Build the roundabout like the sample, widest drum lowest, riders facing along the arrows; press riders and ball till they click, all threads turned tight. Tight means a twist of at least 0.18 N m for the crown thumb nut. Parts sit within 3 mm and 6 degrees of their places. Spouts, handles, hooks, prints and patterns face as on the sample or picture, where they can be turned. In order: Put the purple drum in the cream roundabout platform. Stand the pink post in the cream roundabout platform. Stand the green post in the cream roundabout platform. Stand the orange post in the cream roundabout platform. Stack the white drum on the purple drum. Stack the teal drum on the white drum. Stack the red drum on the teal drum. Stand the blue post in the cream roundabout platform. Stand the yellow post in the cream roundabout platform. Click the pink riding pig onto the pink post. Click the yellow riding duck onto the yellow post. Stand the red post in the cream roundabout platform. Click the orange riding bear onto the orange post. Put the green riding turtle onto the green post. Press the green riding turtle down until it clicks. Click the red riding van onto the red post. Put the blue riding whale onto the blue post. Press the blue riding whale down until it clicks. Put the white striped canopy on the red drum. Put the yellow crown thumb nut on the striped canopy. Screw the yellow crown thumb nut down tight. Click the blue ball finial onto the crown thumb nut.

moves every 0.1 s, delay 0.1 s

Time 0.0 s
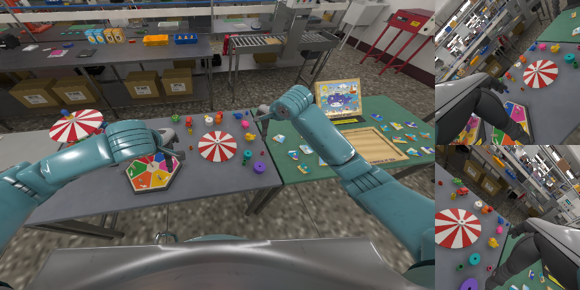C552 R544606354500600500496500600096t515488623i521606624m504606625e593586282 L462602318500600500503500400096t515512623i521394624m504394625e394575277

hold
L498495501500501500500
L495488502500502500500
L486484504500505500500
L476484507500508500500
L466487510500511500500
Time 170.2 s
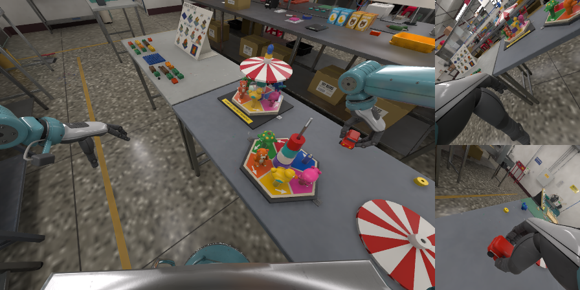C552 R617600334501600500578500437034t515522624i521571625m505571625e614531283 L414595317500600500453500412096t515512623i521394624m504394625e365545234

R452500515500484501500
R460499511500487500500
R471499506500486500500
R485500503500473501500e504493496
R496500501500458501500e518491484
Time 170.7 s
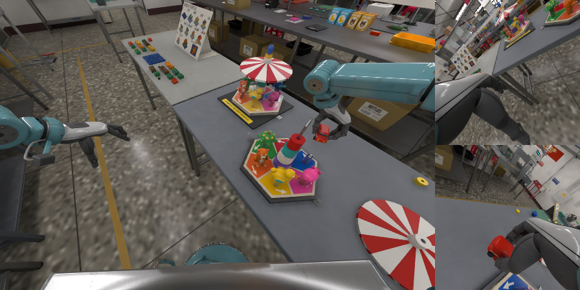C552 R597600340500600500593500464034t515522624i521571625m505571625e606530290 L414595317500600500453500412096t515512623i521394624m504394625e365545234

R500500499500450500500e526491475
R500500499500449500500
R500500500500449501500e532507465
R501501500500449501500
R501500500500449500500
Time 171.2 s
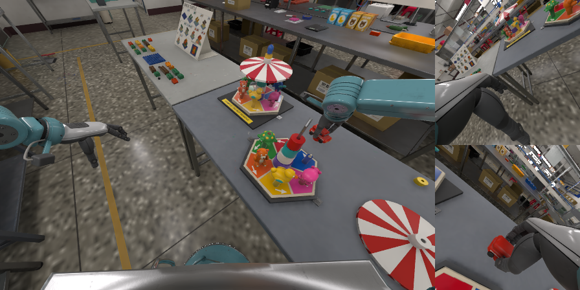C552 R596599340500600500585501553034t515522624i521571625m505571625e619527277 L414594316501600500453500412096t515512623i521394624m504394625e365545234

R500499500500449500500
R500500499500449500500
R501500500500451501500
R502500500500456501500
R501500501500460501500
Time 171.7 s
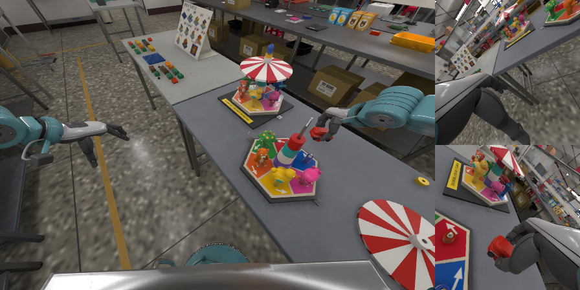C552 R596599340500600499507501600034t515522624i521571625m505571625e631533256 L414594316500600500453500412096t515512623i521394624m504394625e365545234

R501500501500463501500
R501500501500464500500
R501500500501464500500
R500500500500463500500
R500500500500459500500e492506520
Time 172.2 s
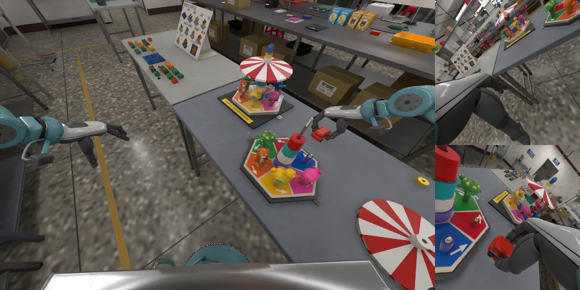C552 R597599340500600500443500582034t515522624i521571625m505571625e632534255 L414594316500600500453500412096t515512623i521394624m504394625e365545234

R499499500500455500500
R499500500500452500500
R499500501501449500500
R499500500500448500500t503528491i500482495m500490497
R500500500500448500500e464503546
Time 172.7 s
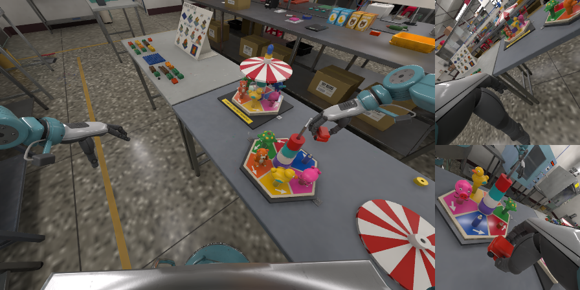C552 R596600341500600500400500509034t515522624i521571625m505571625e624538271 L414595317500600500453500412096t515512623i521394624m504394625e365545234

R500500500500448500500
R498499500500450499500
R487500500500462499500e467499528
R475499501500476498500e479495517
R467499500500482498500e486494510
